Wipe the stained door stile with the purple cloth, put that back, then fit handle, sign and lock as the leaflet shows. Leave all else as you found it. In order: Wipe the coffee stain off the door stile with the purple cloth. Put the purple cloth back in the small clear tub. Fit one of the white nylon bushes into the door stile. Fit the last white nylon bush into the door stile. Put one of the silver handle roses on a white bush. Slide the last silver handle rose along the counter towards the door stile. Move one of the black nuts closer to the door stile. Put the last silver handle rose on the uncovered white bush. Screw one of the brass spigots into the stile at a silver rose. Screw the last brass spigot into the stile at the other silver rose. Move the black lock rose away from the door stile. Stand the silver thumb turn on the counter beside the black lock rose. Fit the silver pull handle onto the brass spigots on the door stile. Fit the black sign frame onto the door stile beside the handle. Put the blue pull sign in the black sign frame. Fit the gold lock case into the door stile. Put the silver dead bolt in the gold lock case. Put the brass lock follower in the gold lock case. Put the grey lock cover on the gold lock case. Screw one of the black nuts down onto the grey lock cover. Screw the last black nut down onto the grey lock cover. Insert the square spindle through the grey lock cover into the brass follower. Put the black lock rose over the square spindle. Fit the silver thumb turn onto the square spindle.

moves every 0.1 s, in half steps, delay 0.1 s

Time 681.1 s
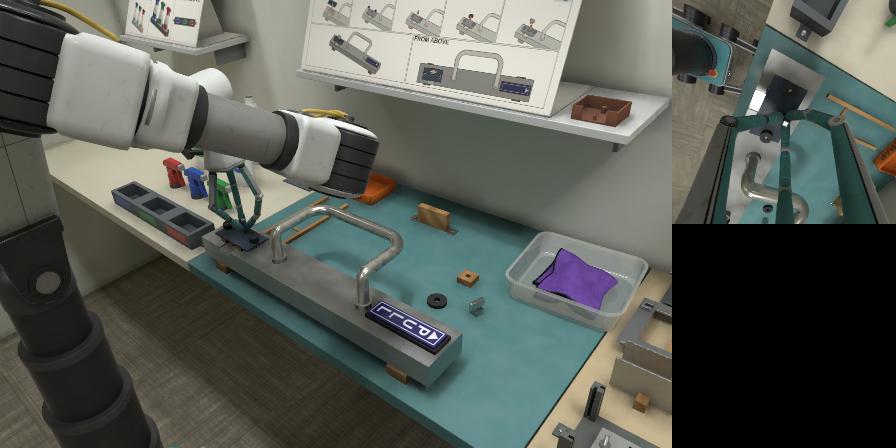C531 R441641491506600504574493567006t500492700i509504699m493506699e494573418

hold
R497496499
R497490499
R497486499
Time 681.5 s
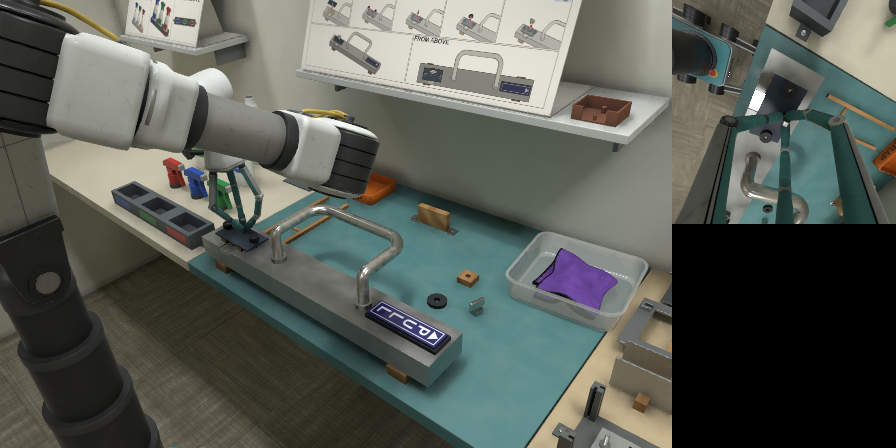C531 R441641491506600504574493567006t500492700i509504699m493506699e494573418

R498484501
R499486503
R501492506
R501498506
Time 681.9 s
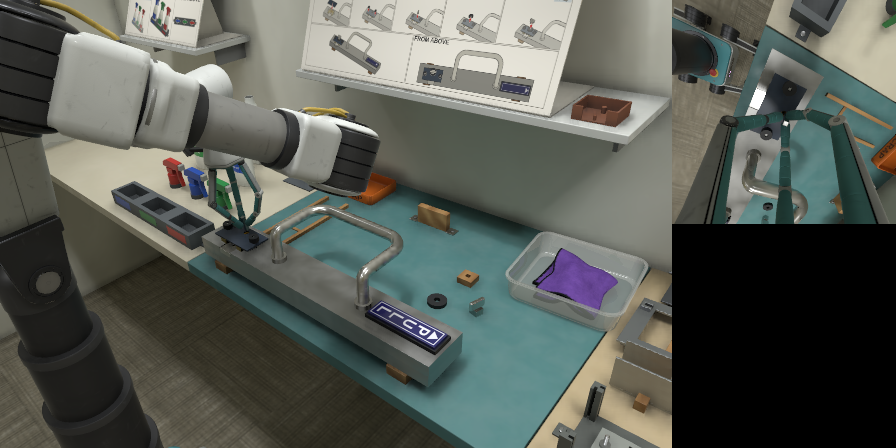C531 R441639491506600504574493567006t500492700i510504699m493506699e494572418

R500504504
R498506501
R497506499
hold
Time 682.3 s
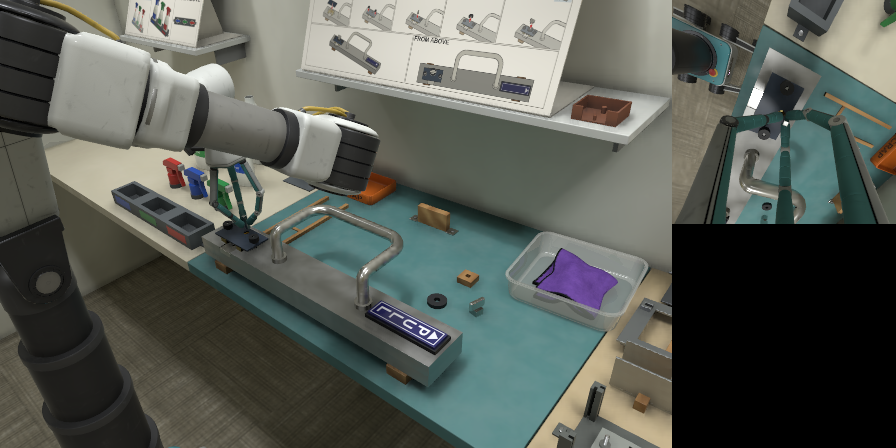C531 R441640492506600504574493567006t500492700i510504699m493506699e494572418

hold
hold
R497496499
R497492499
R495492496
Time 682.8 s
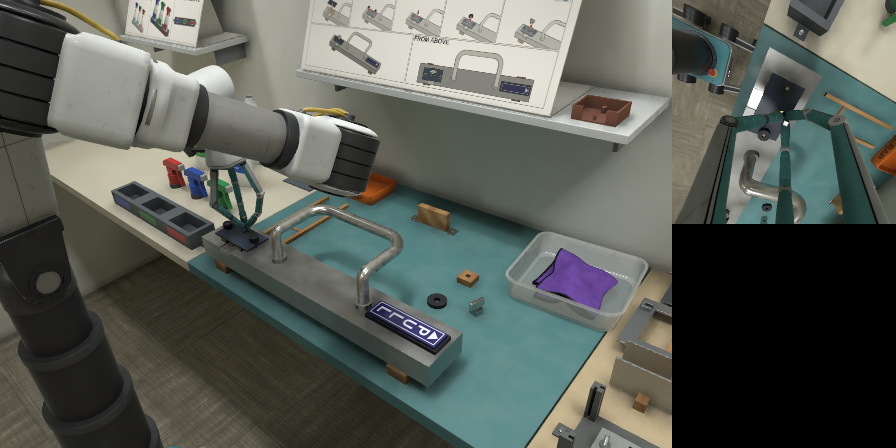C531 R441640491506600504574493567006t500492700i510504699m493506699e494573418

R494492494
R494496494
R495498496
R496502497
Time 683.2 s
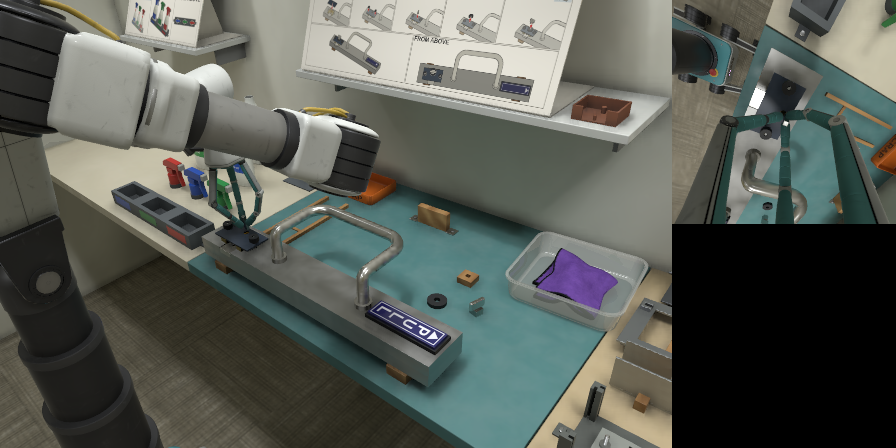C531 R441639491506600504574493567006t500492700i510504699m493506699e494573418

R497504499
R497506499
R497506499
R497506499
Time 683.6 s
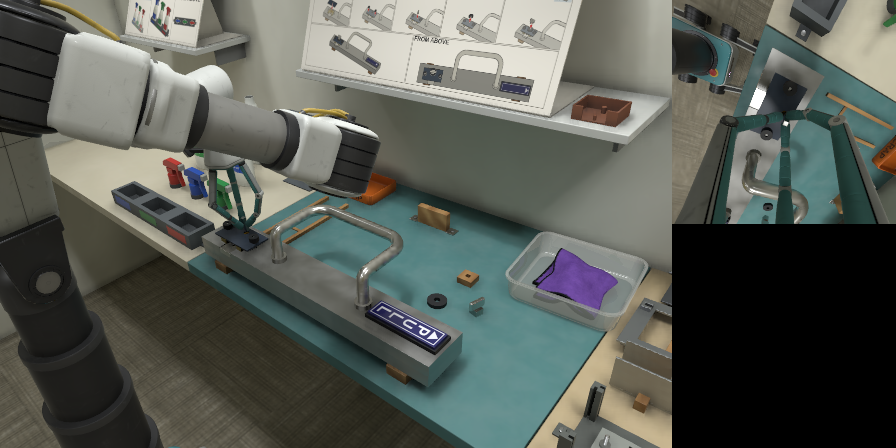C531 R441640490506600504574493567006t500492700i510504699m493506699e494573417

hold
R497502499
R498502501
hold
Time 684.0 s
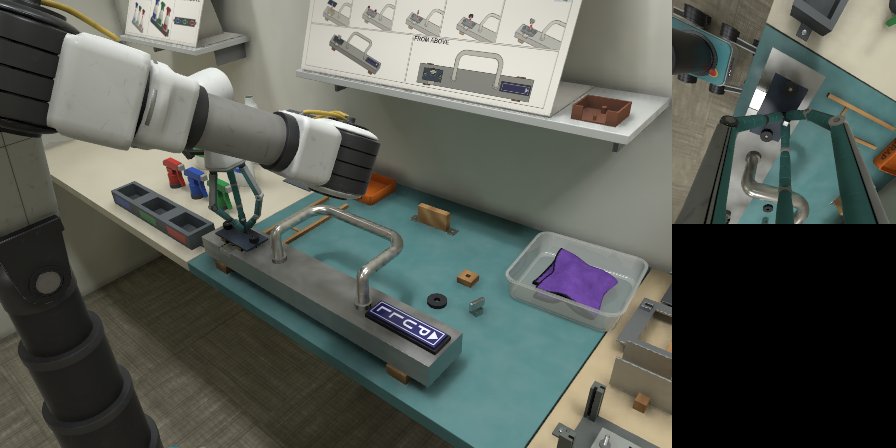C531 R441641490506600504574493567006t500492700i510504699m493506699e494573417

hold
hold
R497498499
R497494499
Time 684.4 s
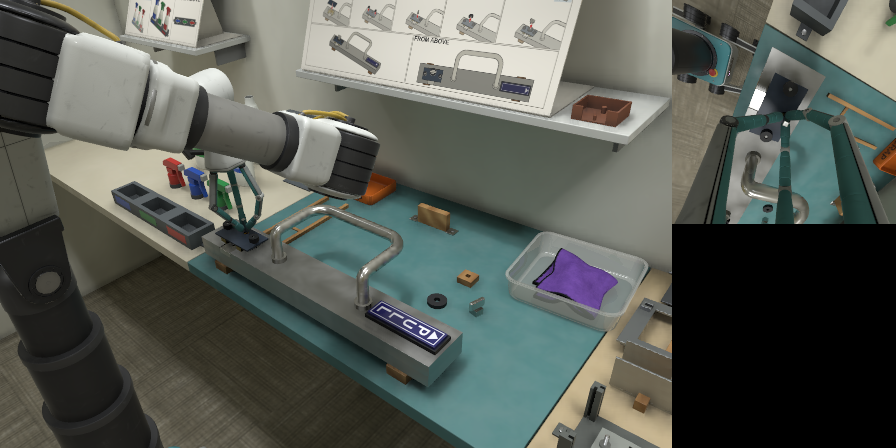C531 R441641490506600504574493567006t500492700i509504699m493506699e494573417

hold
hold
R498498501
R498500501500498500500
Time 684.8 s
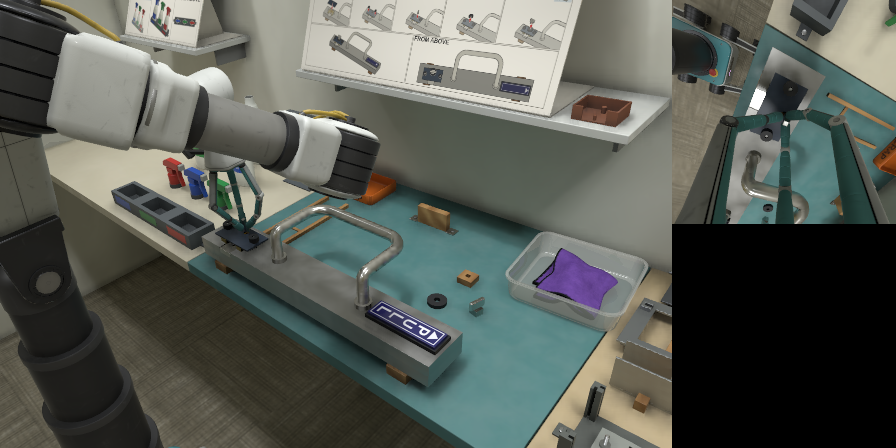C531 R441641490506600504574493567006t500492700i510504699m493506699e494573417

R498502501500492500500
R497502499500488500500
R497500499500502500500
R497500499500518500500e500502500
R497500499500516500500
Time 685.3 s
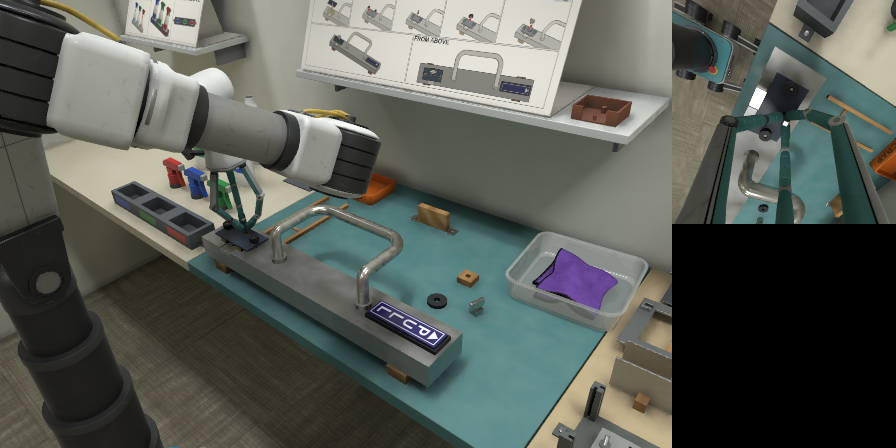C531 R441641490506600504571493570006t500492700i509504699m493506699e494573417

R497500499499502498500
R497500499499494498500
R497500499500494500500
hold
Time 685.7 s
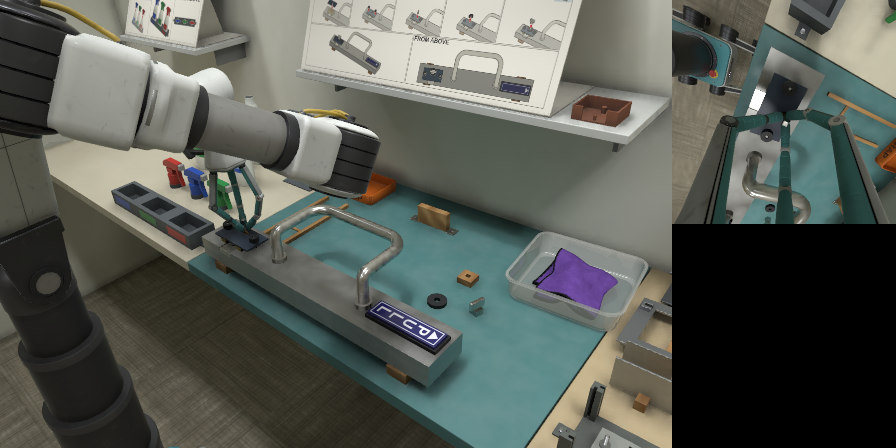C531 R441641490507600504574493566006t500492700i510504699m493506699e494573418

hold
hold
R498496501
R498494501
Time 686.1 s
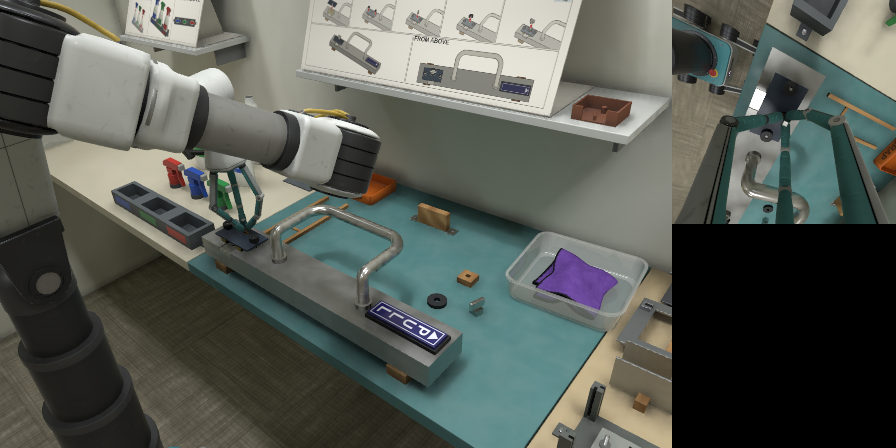C531 R441641490506600504574493567006t500492700i510504699m493506699e495573417

R496494502
hold
R496498500
R496500500500498500500
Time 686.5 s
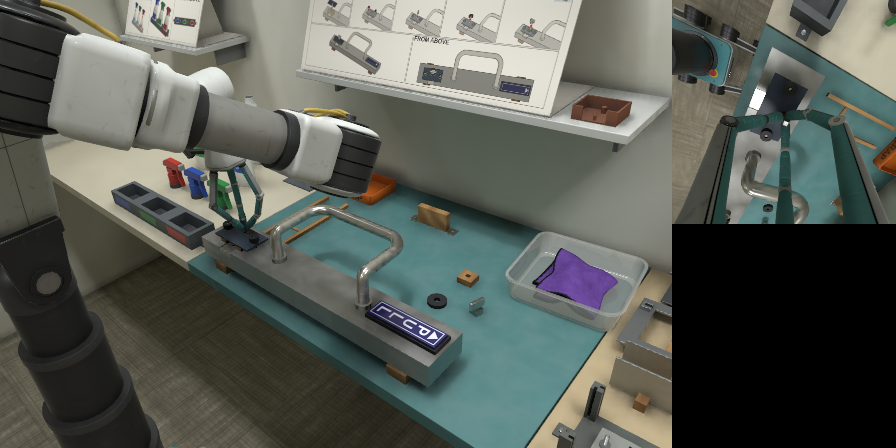C531 R441640491506600504574493567006t500492700i510504699m493506699e494573417

R497502499500492500500
R497502499500488500500
R498500501499502498500
R498500501499518498500
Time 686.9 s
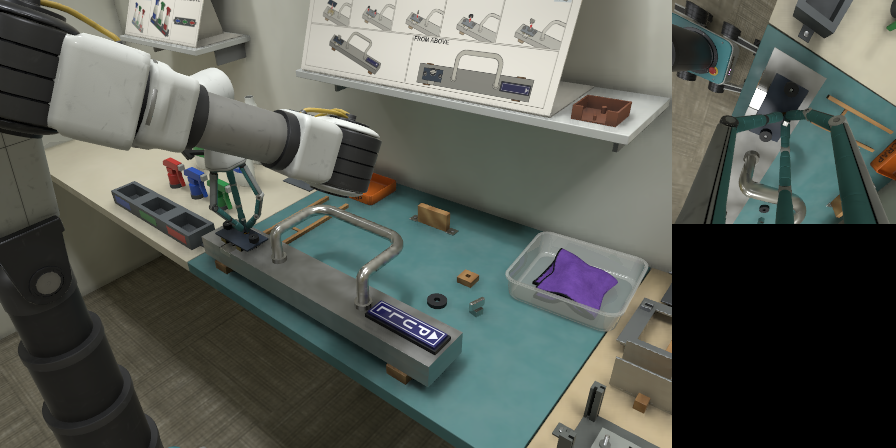C531 R441641491506600504571493570006t500492700i510504699m493506699e495573417

R496500502500516500500
R497500499500502500500
R497500499
R497500499500494500500
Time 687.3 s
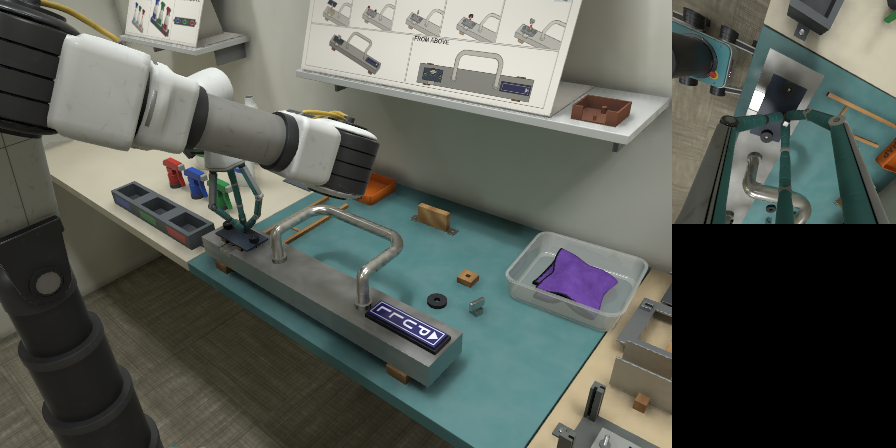C531 R441641491506600504575493566006t500492700i509504699m493506699e494574418

hold
hold
hold
R497498499
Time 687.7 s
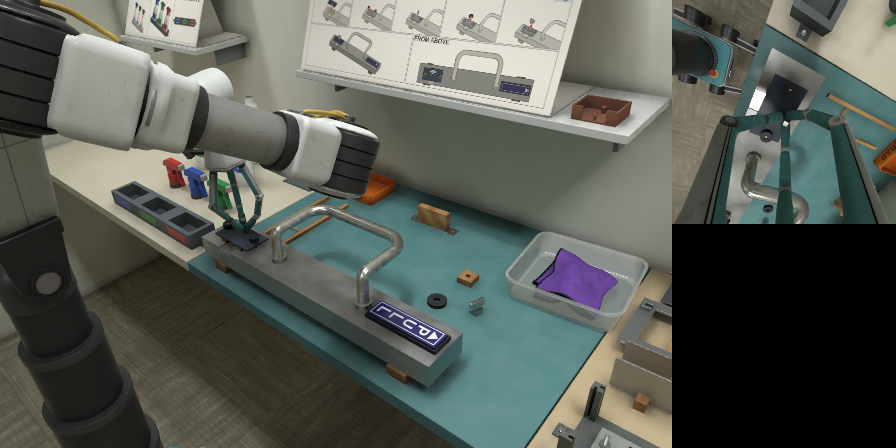C531 R441641491506600504574493567006t500492700i509504699m493506699e494573417

R497494499
hold
R499496498
hold
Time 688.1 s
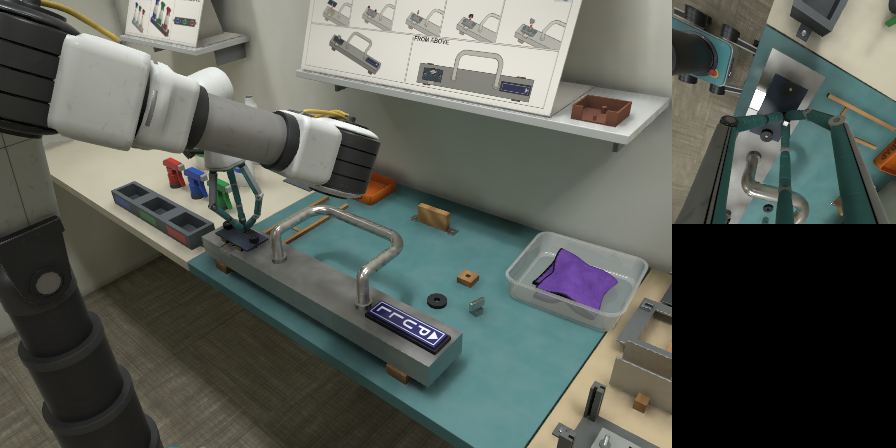C531 R441641490506600504574493567006t500492700i510504699m493506699e494573417

R499500498500498500500
R497502499500492500500
R497502499500488500500
R497500499501502497500
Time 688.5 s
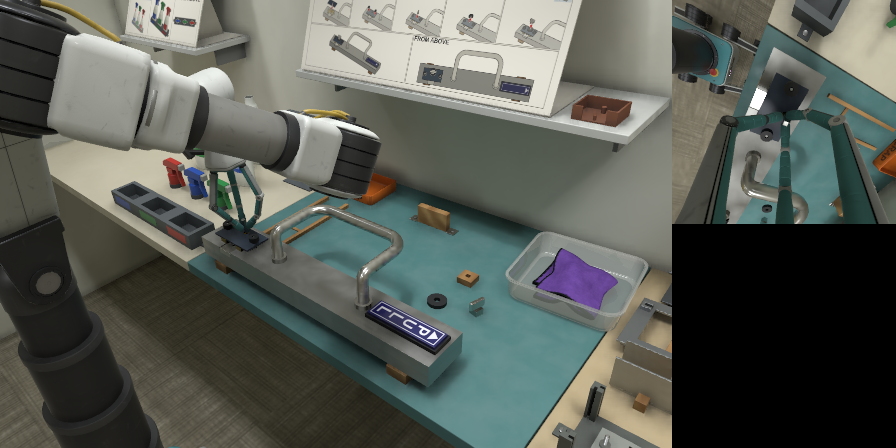C531 R441641490506600504572493570006t500492700i510504699m493506699e495573417

R497500499501518497500
R497500499500516500500
R497500499500502500500
R498500501500494500500
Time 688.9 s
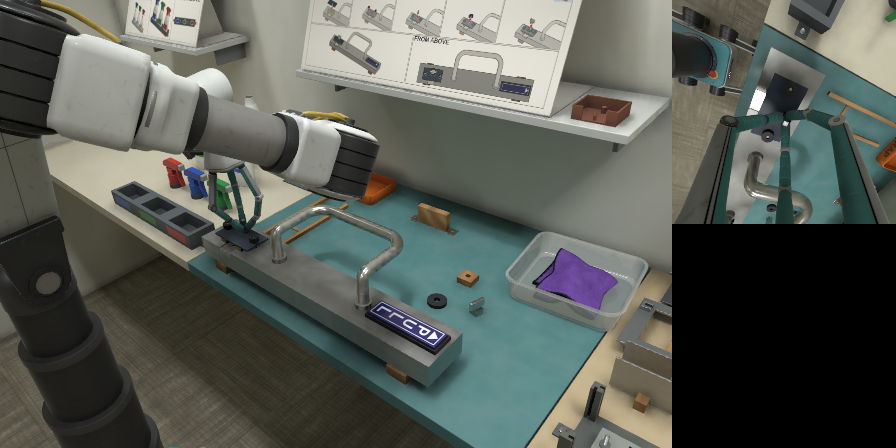C531 R441641490507600504576493565006t500492700i510504699m493506699e494574417

hold
hold
R497498499500498500500
R497498499
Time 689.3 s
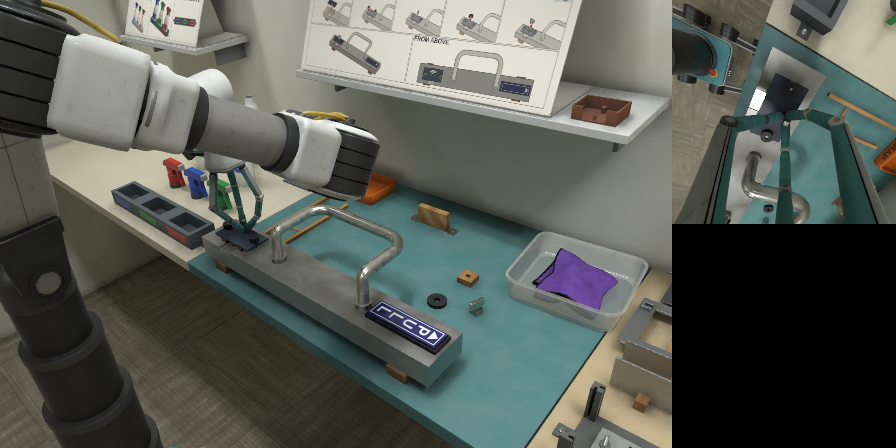C531 R441641490506600504574493567006t500492700i510504699m493506699e494574417

hold
hold
hold
R498500501
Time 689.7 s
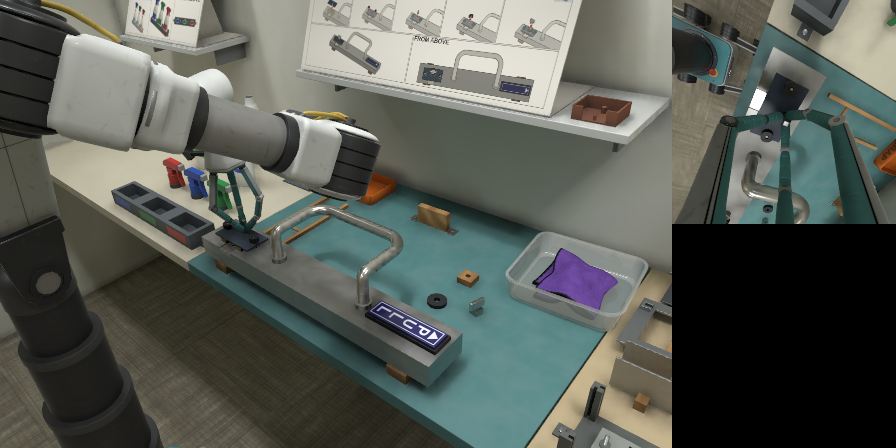C531 R441641490506600504573493567006t500492700i510504699m493506699e494574417

hold
hold
R496500502
hold
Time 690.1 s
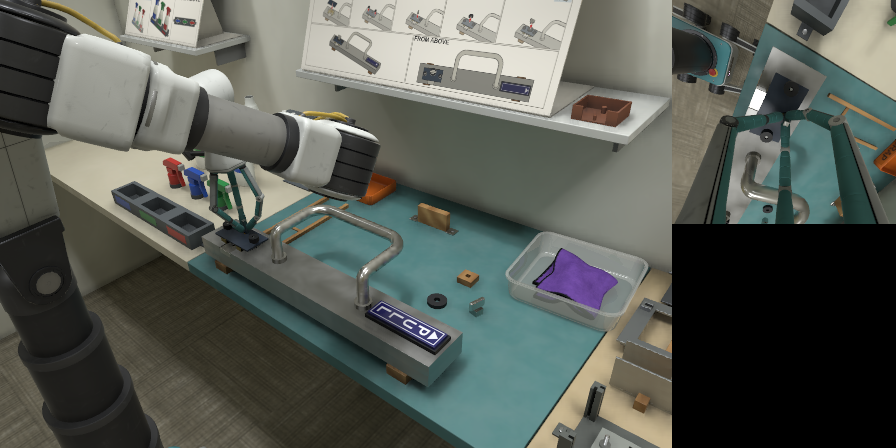C531 R441641490506600504573493567006t500492700i510504699m493506699e494574417

hold
R497500499
hold
hold
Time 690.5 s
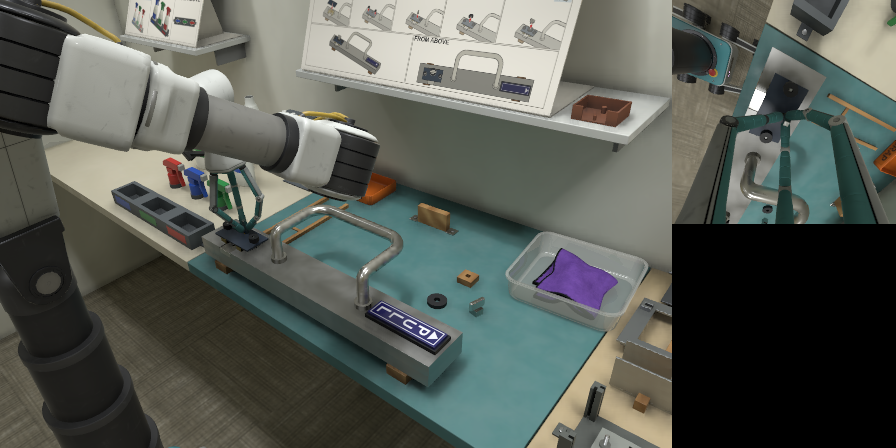C531 R441642490506600504573493567006t500492700i510504699m493506699e494574417

hold
hold
R497502499
R497504499
R497506499
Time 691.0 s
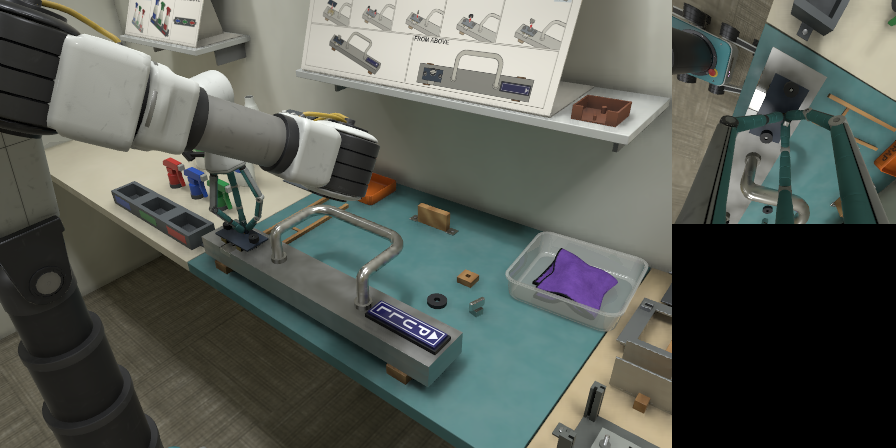C531 R441642490506600504573493567006t500492700i509504699m493506699e494574417

hold
R498504501
hold
hold
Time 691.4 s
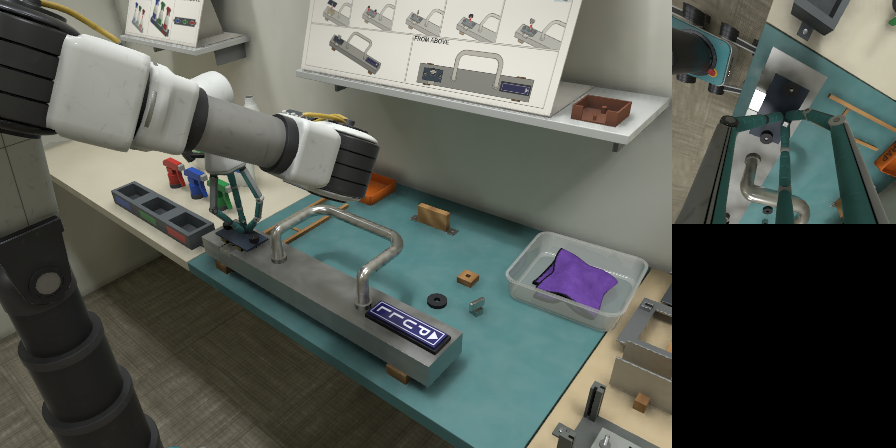C531 R441642490506600504573493567005t500492700i509504699m493506699e494574417

R498498501e504492500
R497492499
hold
R496494497
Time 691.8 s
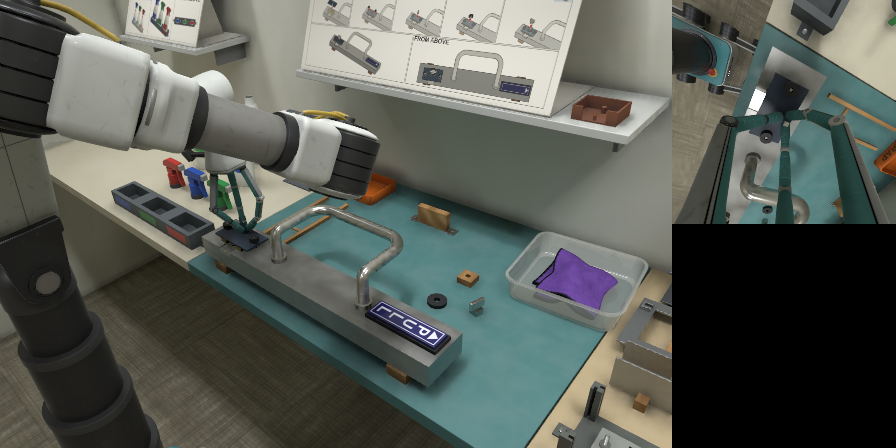C531 R441642490506600504573493568006t500492700i509504699m493506699e494573417

R496498497
hold
R497502499500492500500
R497502499500488500500
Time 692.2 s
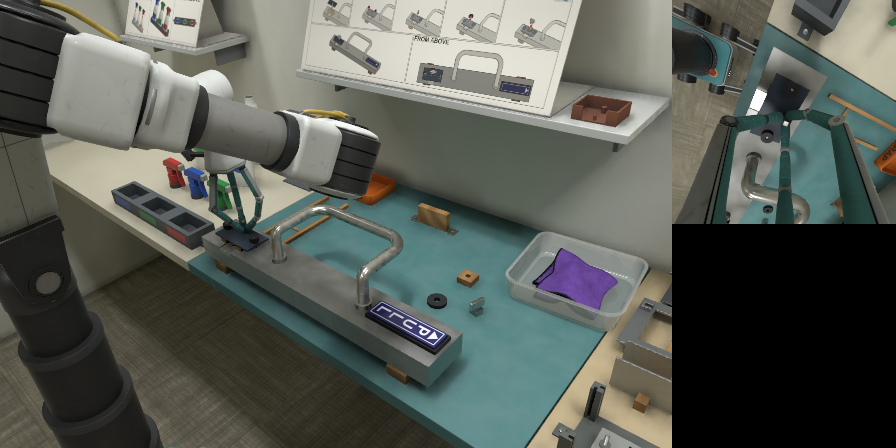C531 R441642490506600504573493568006t500492700i510504699m493506699e494573417

R497500499500502500500
R497500499500518500500
R497500499500516500500
R497500499500502500500
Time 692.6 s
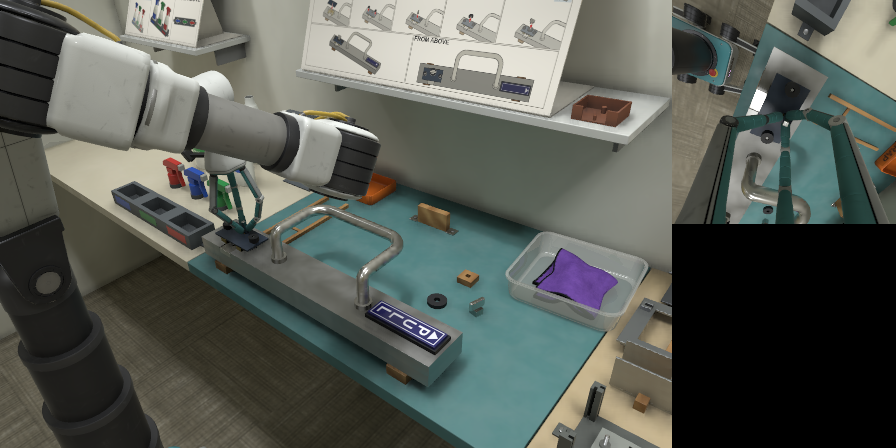C531 R441642490506600504576493565006t500492700i510504699m494507699e494574417

hold
R498500501499494498500
R498500501
hold
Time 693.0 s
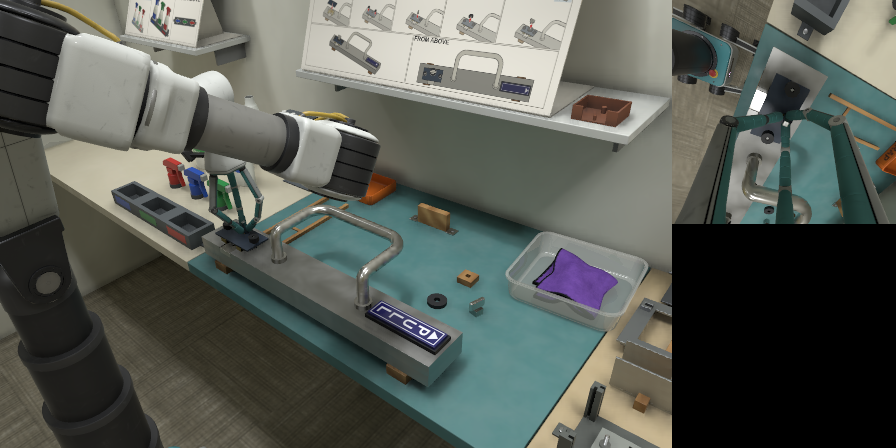C531 R441642490506600504574493567006t500492700i510504699m493507699e494574417

hold
R497496499
R497494499
hold
R500496500
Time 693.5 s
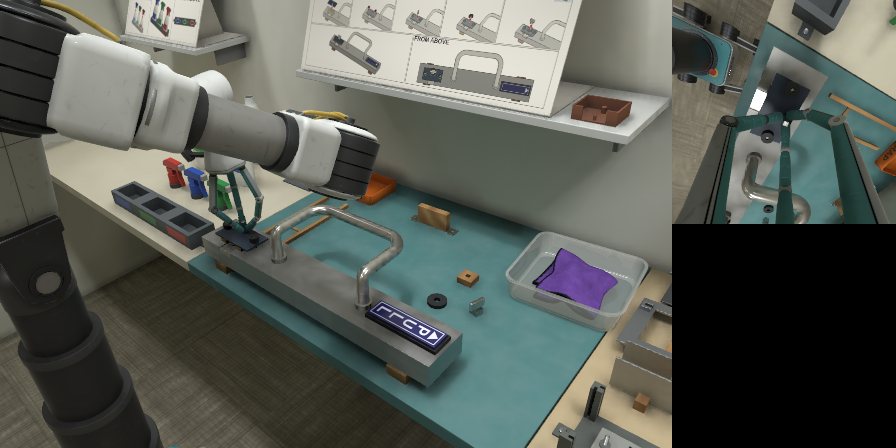C531 R441642490507600504574493567006t500492700i510504699m493507699e494574417

hold
R498500501500498500500
R498502501500492500500
R497502499500488500500
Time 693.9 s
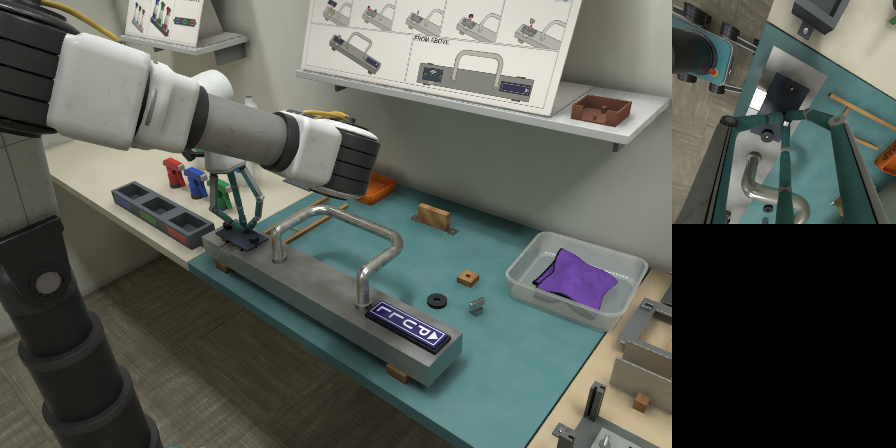C531 R441642490507600504573493568006t500492700i510504699m493507699e494573417

R497500499500502500500
R497500499500518500500
R497500499500516500500
R497502499500502500500
